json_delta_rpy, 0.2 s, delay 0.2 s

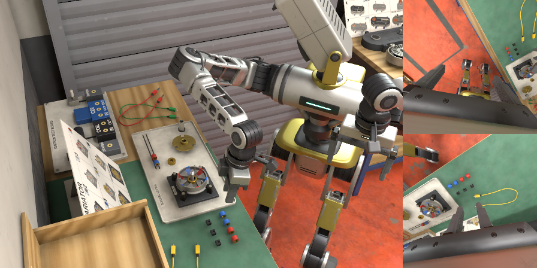R 453 -128 220, 9 -14 -99, 84 54 0, 30. L 373 153 387, 0 0 -100, 0 -100 0, 110. Base. Camera 1165 158 1096, -67 -35 -66, -46 89 0

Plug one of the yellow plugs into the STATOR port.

{"right": {"position": {"x": 12.5, "y": -7.4, "z": -21.3}, "rotation": {"roll": -1.4, "pitch": -0.6, "yaw": -11.9}}}
